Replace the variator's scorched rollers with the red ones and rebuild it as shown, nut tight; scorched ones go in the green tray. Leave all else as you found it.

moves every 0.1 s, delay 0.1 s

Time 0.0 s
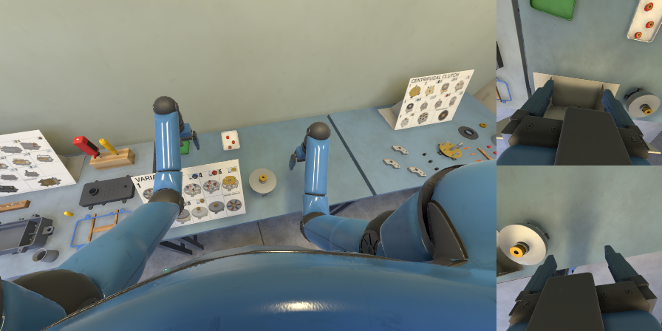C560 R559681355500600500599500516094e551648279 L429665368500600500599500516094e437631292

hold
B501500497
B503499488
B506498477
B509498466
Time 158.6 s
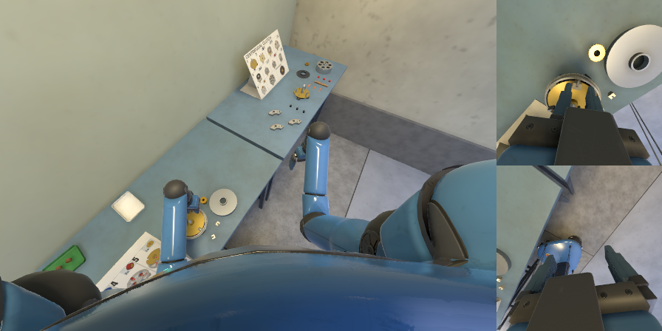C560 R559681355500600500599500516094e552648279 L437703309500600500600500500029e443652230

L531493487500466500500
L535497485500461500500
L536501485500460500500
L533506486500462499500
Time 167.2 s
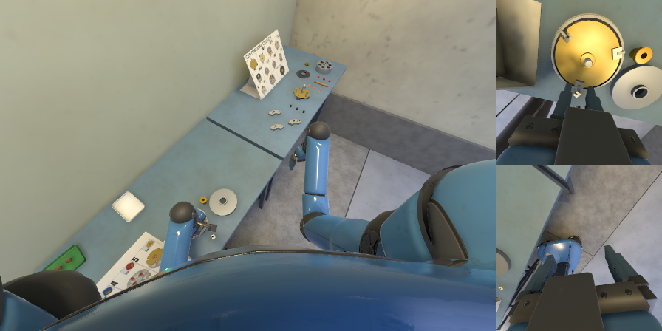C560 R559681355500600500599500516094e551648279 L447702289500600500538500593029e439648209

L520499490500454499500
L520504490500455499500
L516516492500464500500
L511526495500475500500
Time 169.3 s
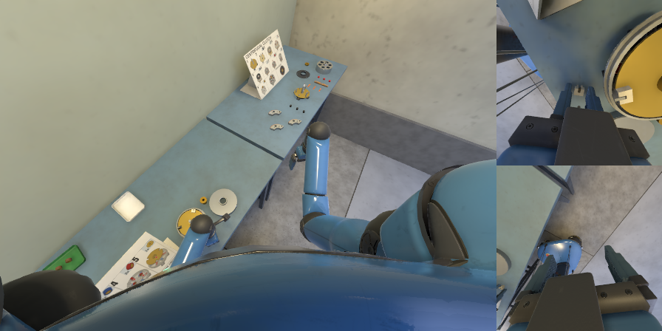C560 R559681355500600500599500516094e551648279 L458720284500600500457500590029e434647209

L500500500500500500479
hold
hold
hold
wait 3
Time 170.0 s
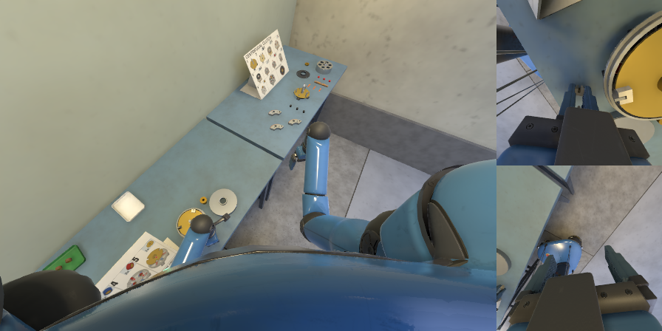C560 R559681355500600500599500516094e551648279 L458720284500600500457500590017e434647209

hold
L500495499
L499488500
L494474501
L487461503
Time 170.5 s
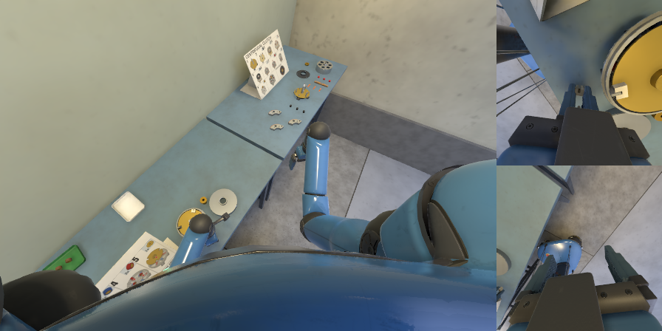C560 R559681355500600500599500516094e551648279 L457717284500600500457500590017e434647209

L479455505
L471458506
L461471509
L453486511
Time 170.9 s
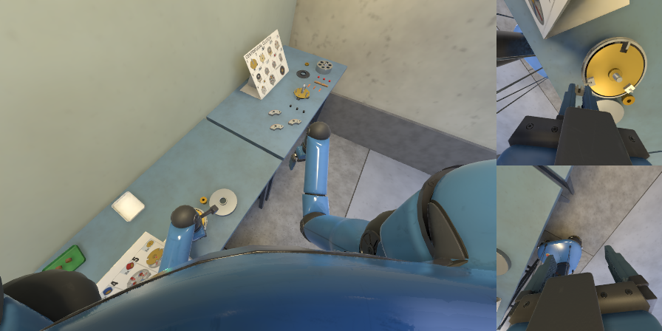C560 R559681355500600500599500516094e551648279 L447698287501600500457500590017e439647207

L451498511
L454506510
L464512508
L476515506
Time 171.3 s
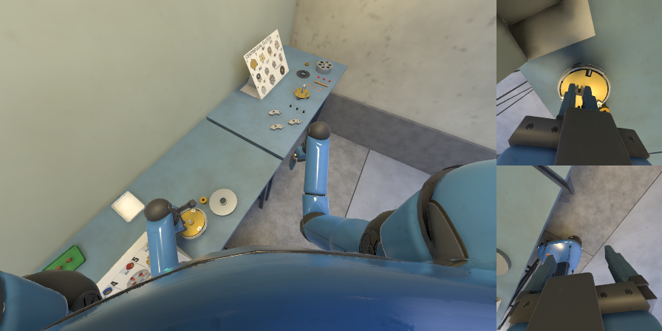C560 R559681355500600500599500516094e551648279 L427698291501600500457500590017e448649214

L488512503
L496506501
hold
hold
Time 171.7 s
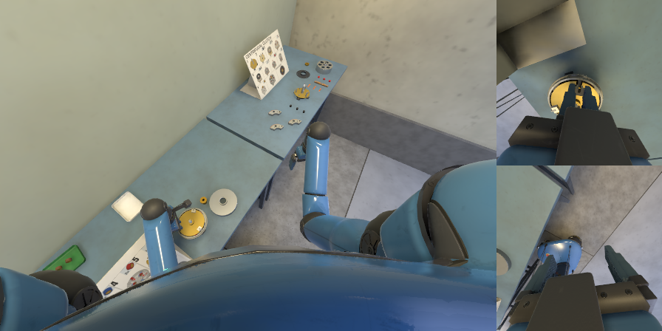C560 R559681355500600500599500516094e552648279 L423703292500600500457500590017e449650217

hold
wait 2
L500501500
L501502501
L501502502
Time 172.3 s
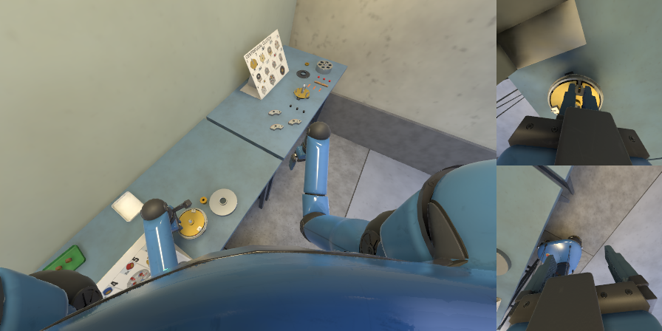C560 R559681355500600500599500516094e551648279 L423703293500600500457500590017e449650217

L501502501
L501502499
hold
L501501497
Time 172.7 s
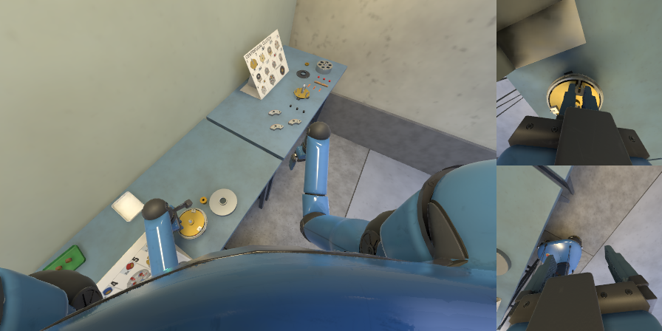C560 R559681355500600500599500516094e551648279 L423704293500600500457500590017e448650217

hold
L500502498500500500500
L500502499501500501500
L500502499502500501500
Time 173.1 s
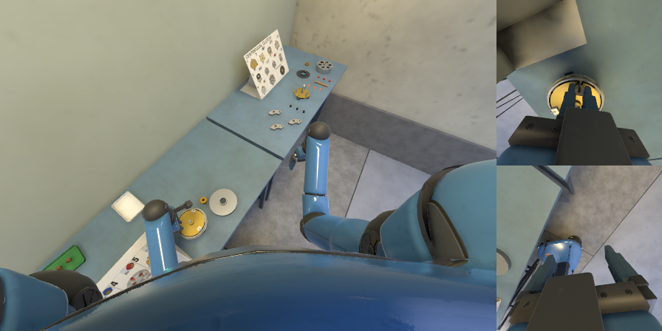C560 R559681354500600500599500516094e551648279 L423704292500600501457499590017e449649216

L499502498502500501500
L499502498502500501500
L499503499502500501500
L500503499
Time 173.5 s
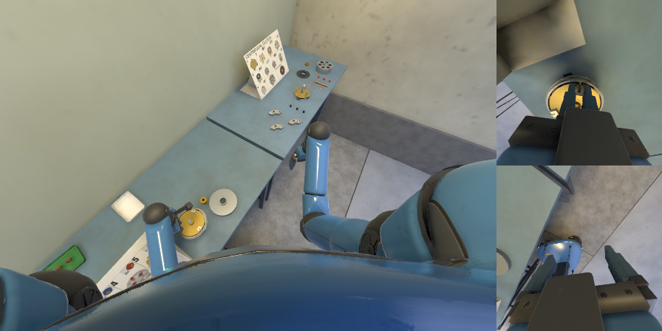C560 R559681355500600500599500516094e551648279 L423705292498600504457495590017e450649214

L500503499
L500503499499500500500
L500503500497500499500
L500503500497500498500
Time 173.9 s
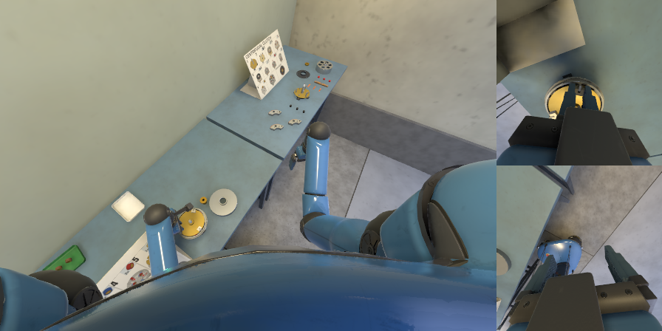C560 R559681355500600500599500516094e551648279 L423707292498600503457496590017e449649215

L500502500497500498500
L500501500
L500500500499500500500
hold
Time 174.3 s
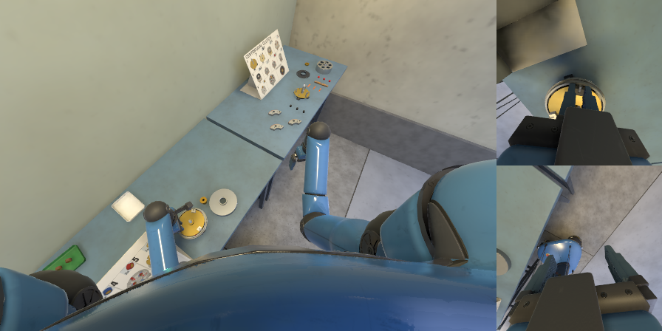C560 R559681355500600500599500516094e551648279 L423707292500600500457500590017e449649216

hold
L500500500500500500512
hold
hold
hold
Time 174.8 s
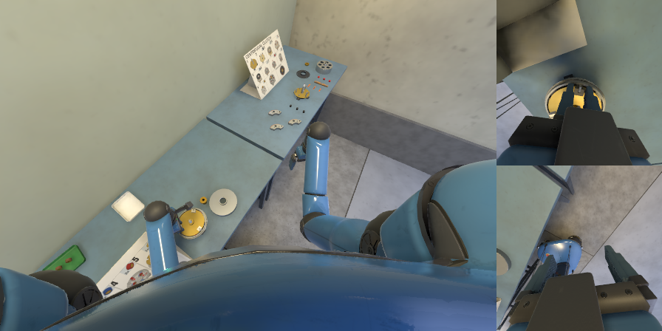C560 R559681355500600500599500516094e551648279 L423707292500600500457500590029e449649217

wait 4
L500498500
L500496500
L500493500
L501490501500501500525
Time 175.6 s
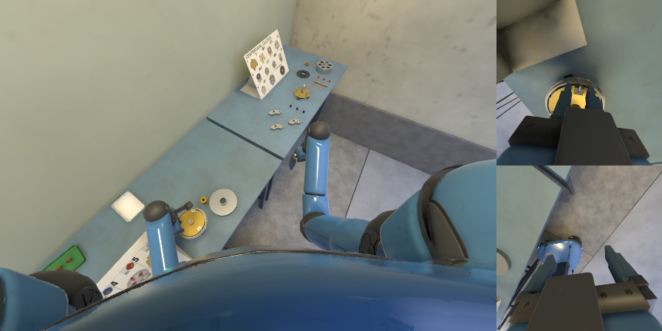C560 R559681355500600500599500516094e551648279 L423707292500600500457500590029e449649217

L507486505500505500500
L515481511500510500500
L527481520500518500500
L536483527500525500500
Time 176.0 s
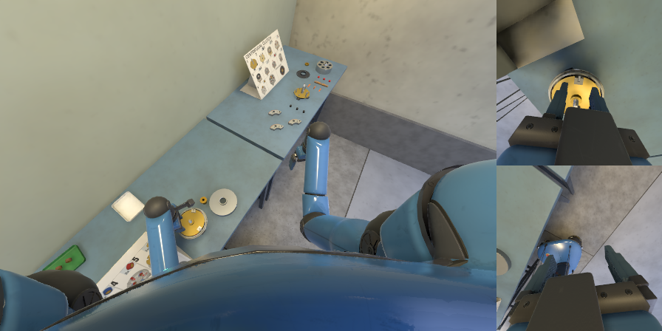C560 R559681355500600500599500516094e551648279 L426701295500600500464500593050e447650218

L541492531500528500500
L543502533499530499500
L544510534499530499500
L543515533500529499500
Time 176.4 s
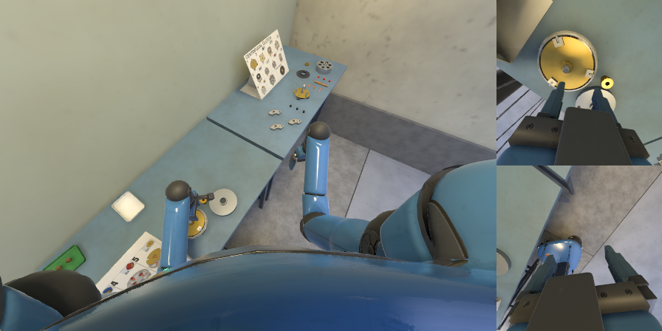C560 R559681355500600500599500516094e551648279 L443697308499600500505500600054e442651229

L541520531501528499500
L538524528501526499500
L529523522500520499500
L519518515500514499500
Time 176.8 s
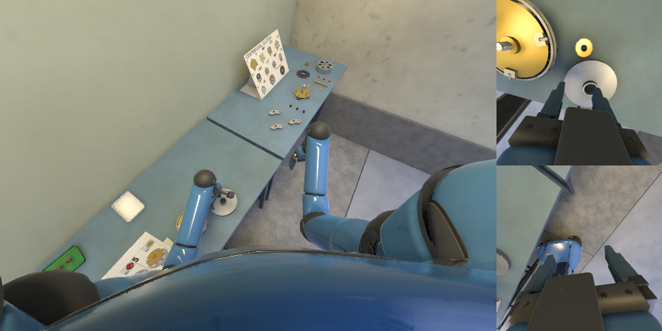C560 R559681355500600500599500516094e551648279 L461705321499600500545500589054e444651243

L510510507
L503503502501502500500
L500500500
hold
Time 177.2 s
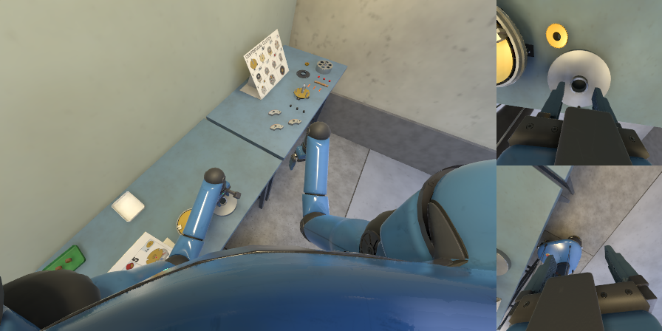C560 R559681354500600500599500516094e551648279 L467710325500600500556500583054e446651248

hold
hold
hold
hold
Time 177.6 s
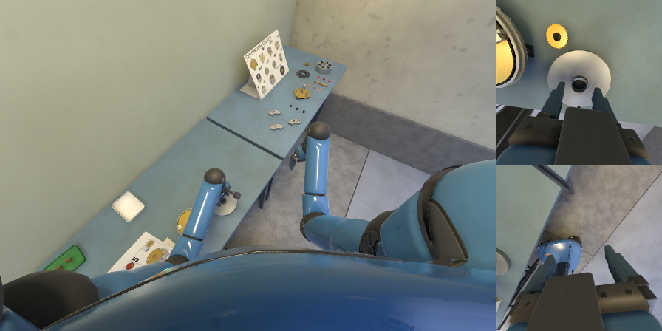C560 R559681355500600500599500516094e551648279 L467710325500600500556500583054e446651248

L500507499
L500514499
L500514500
L500510500
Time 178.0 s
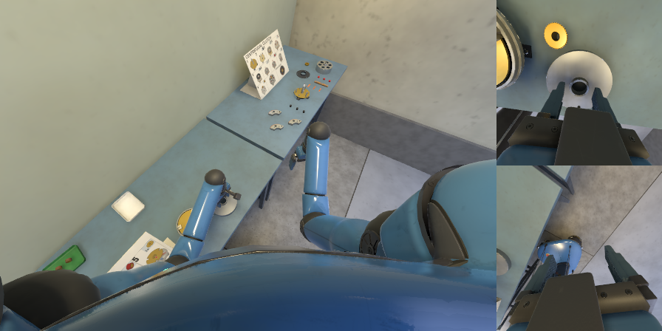C560 R559681355500600500599500516094e551648279 L467714325500600500556500583054e446651248

L500506500
L500504500
hold
hold
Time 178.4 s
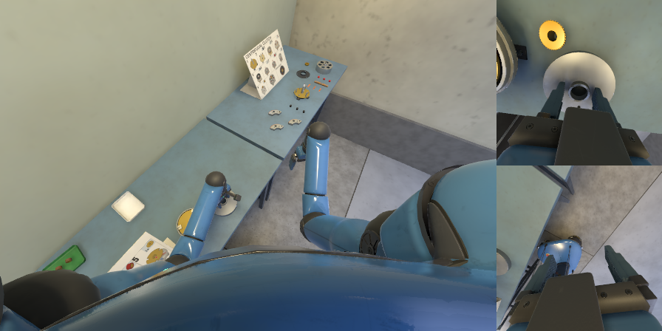C560 R559681355500600500599500516094e551648279 L467717325500600500556500583054e446651248

L500499500500500500473
hold
L500500500
hold
hold
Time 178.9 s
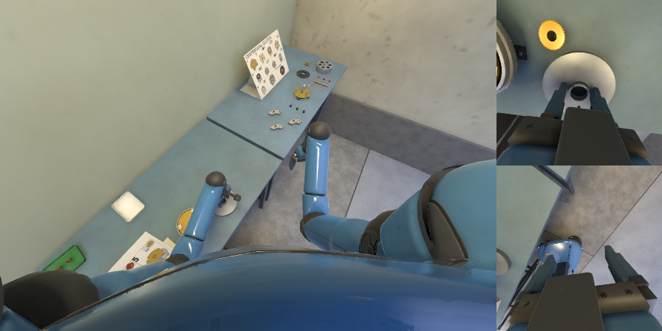C560 R559681355500600500599500516094e551648279 L467717325500600500556500583040e446651248

hold
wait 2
L500495500
L499488499
L495471496500498500500
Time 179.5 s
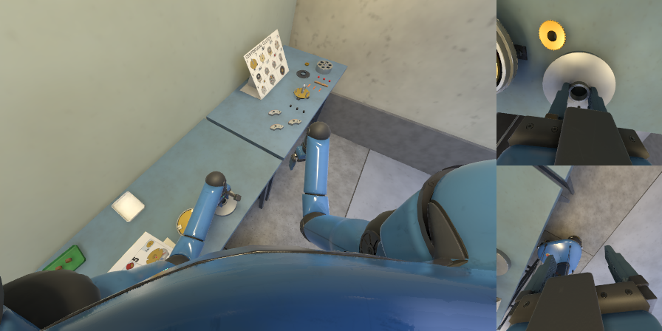C560 R559681355500600500599500516094e551648279 L467716325500600500556500583038e446651248

L489454490500496500500
L480451482500493500500
L471457475499490500500
L463469468499488500500
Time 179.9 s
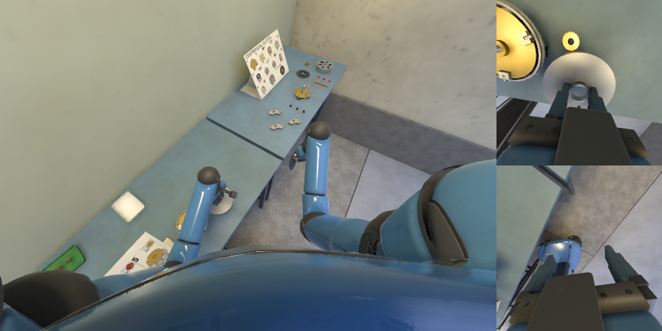C560 R559681354500600500599500516094e551648279 L460697320500600501550499587038e443652241

L457480464499486500500
L455492462499485500500
L458502464500486501500
L468508472500489501500
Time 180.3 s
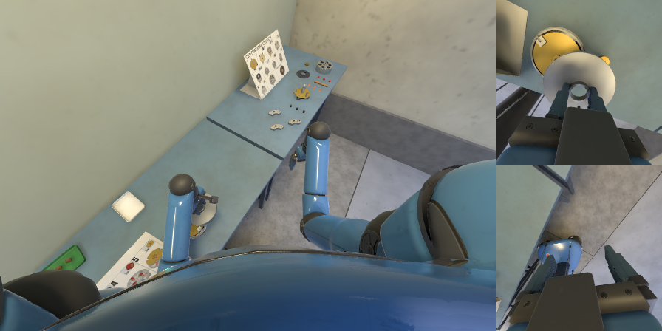C560 R559681355500600500599500516094e552648279 L444690306501600500533500594038e442651229

L479511482499492501500
L489517491
L496521497
L500517500
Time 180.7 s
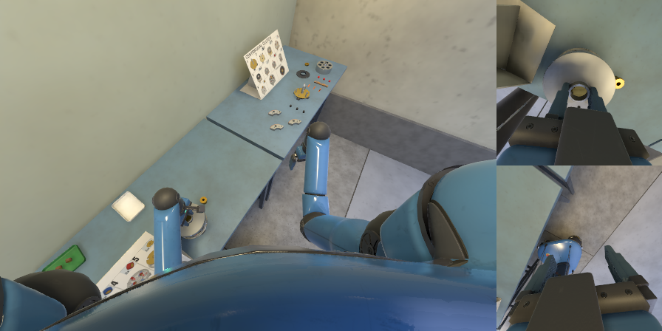C560 R559681355500600500599500516094e551648279 L434695298500600500522500598038e444650220

L500511500
L500507499
L500504499
hold
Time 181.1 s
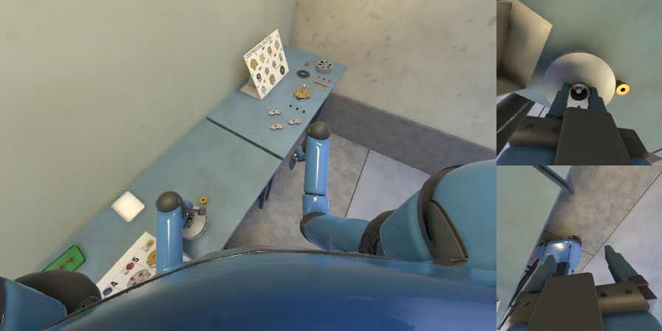C560 R559681354500600500599500516094e552648279 L434701298500600499522501598038e445650219

hold
hold
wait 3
L500500500
L500502500
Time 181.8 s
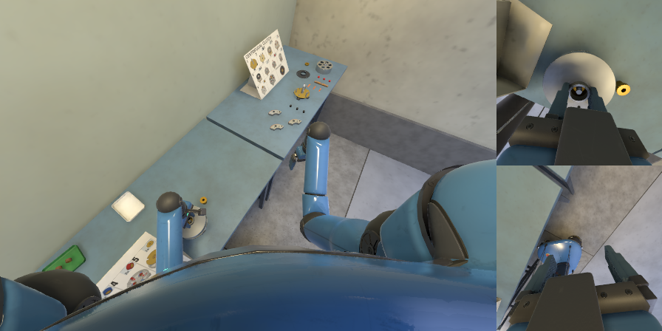C560 R559681355500600500599500516094e551648279 L434702298500600500522500598038e445650219

L500503500
L500504500
L500505500
L500505500
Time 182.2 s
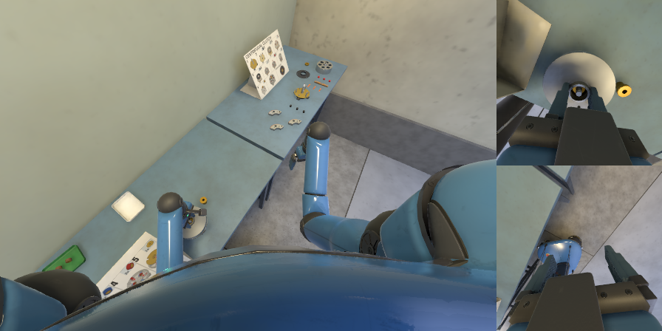C560 R559681355500600500599500516094e551648279 L434704298500600499522501598038e445650219

hold
hold
L500501499500499500516
hold
L500501500500500500500
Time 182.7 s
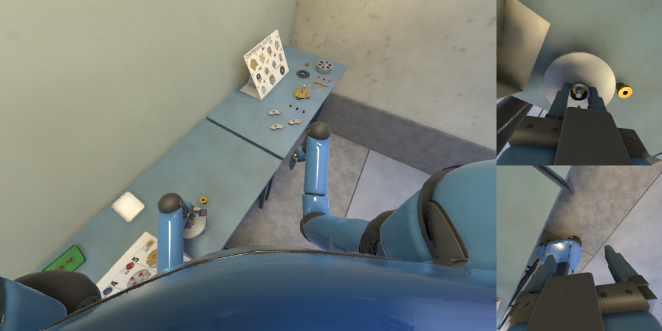C560 R559681355500600500599500516094e551648279 L434705298500600500521500598038e444650219

hold
hold
hold
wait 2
L500497500
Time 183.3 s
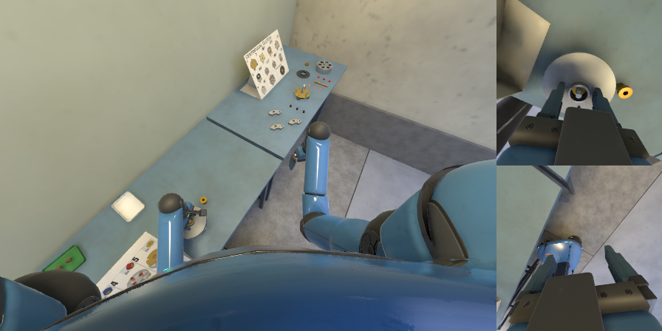C560 R559681355500600500599500516094e551648279 L434705298500600500521500598054e445650219

L500494500
L500490500
L501487501500499500493
L503484509500494500500
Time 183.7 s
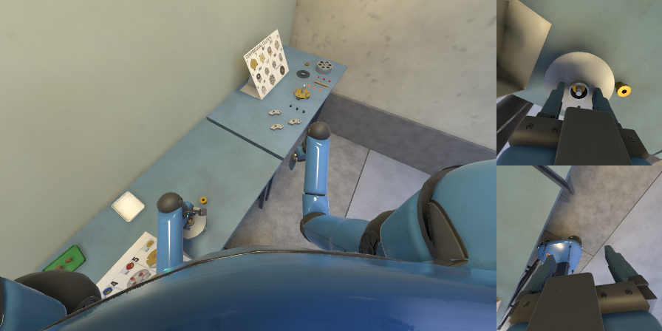C560 R559681355500600500599500516094e551648279 L434702298500600500521500598054e444650219

L506484519500487500500
L509490532500479500500
L512498542500473500500
L513507546500471500500
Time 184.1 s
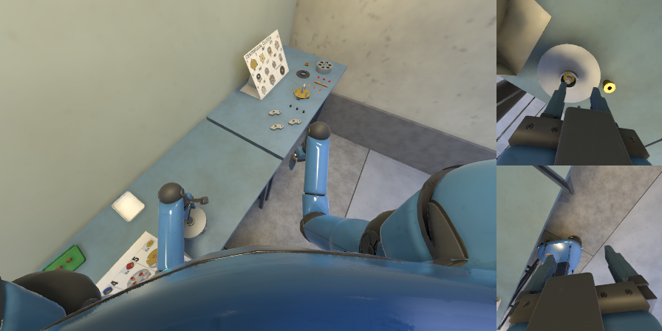C560 R559681355500600500599500516094e551648279 L437697309500600500496500600047e442652233

L512516543500472500500
L509529532501478500500
L506536520501486499500
L503525508501494499500
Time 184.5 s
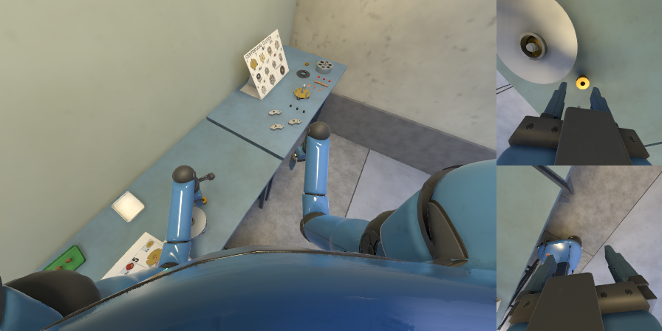C560 R559681354500600500599500516094e551648279 L441704324499600499463500593047e442651244

hold
L499501499501500500500
hold
L500500500
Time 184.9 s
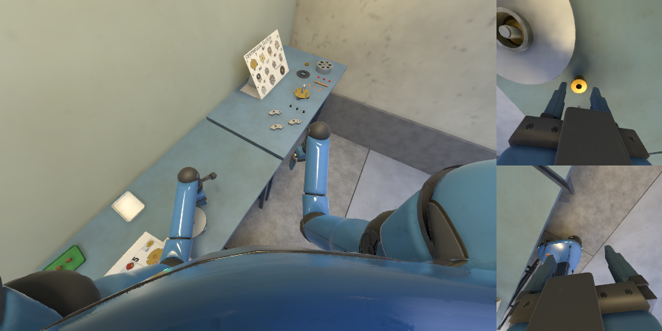C560 R559681355500600500599500516094e551648279 L442710326500600500458500591047e442651246

hold
hold
hold
L500509500
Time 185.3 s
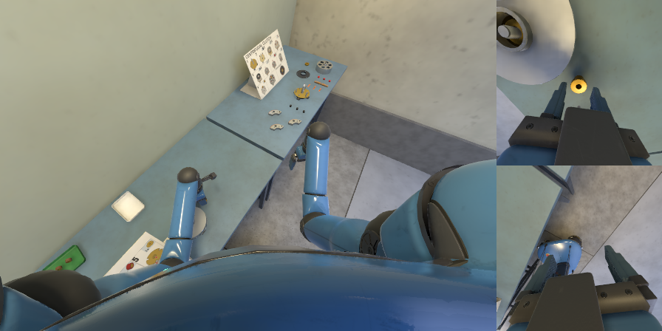C560 R559681354500600500599500516094e551648279 L442710326500600500458500591047e442651246

L501517500
L501516500
L500511500
L500508500
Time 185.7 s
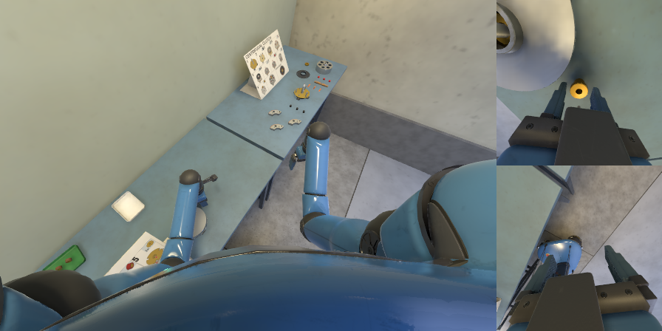C560 R559681355500600500599500516094e551648279 L442717326500600500458500591047e442651247

L500505500
hold
hold
L500499500500500500473
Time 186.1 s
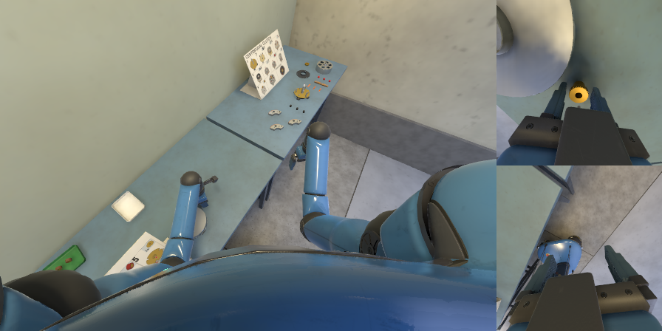C560 R559681355500600500599500516094e551648279 L442718326500600500458500591047e442651247

hold
hold
L500500500
hold
hold
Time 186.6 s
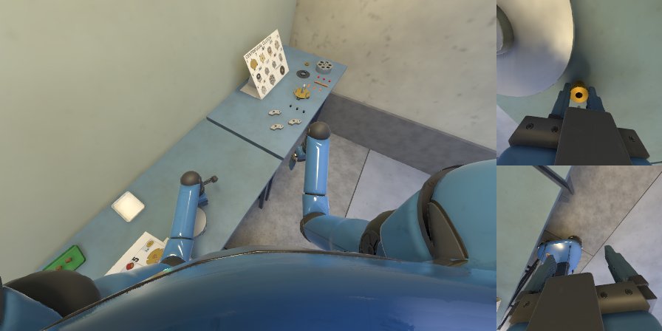C560 R559681355500600500599500516094e551648279 L442718326500600500458500591032e442651247

hold
hold
L500496500
L500489499500499500500
L498475494500495500500
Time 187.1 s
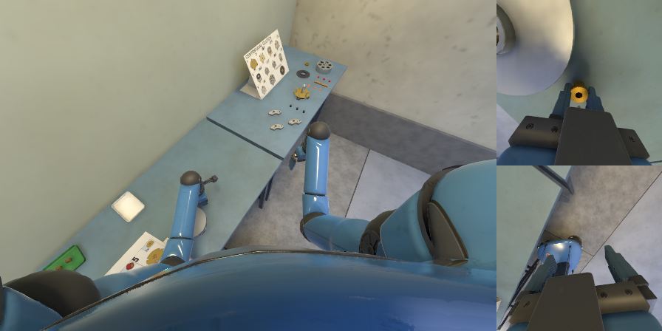C560 R559681355500600500599500516094e551648279 L442717326500600500458500591031e442651247

L497461488500491500500
L496453483500487500500
L494453478500483500500
L491466469499476500500
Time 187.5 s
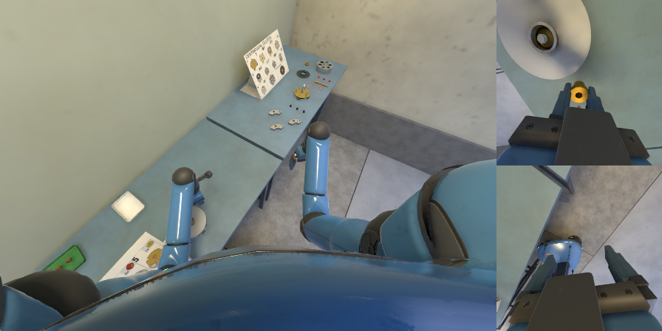C560 R559681355500600500599500516094e551648279 L440697319500600501441499580031e442652240

L489481462499470500500
L488492460499468500500
L489498462499470500500
L492504471500477500500
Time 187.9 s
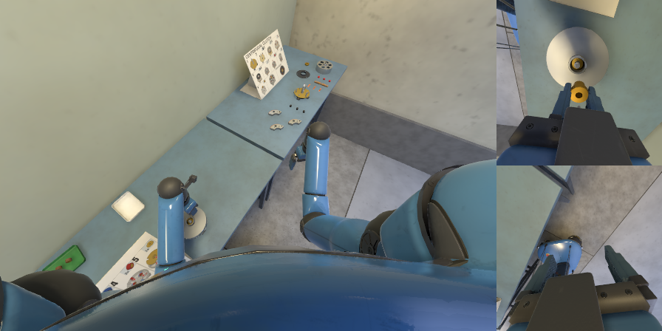C560 R559681355500600500599500516094e552648279 L436692305500600500414500550031e443651229

L495508481500485500500
L497508491500492500500
L499505498
hold
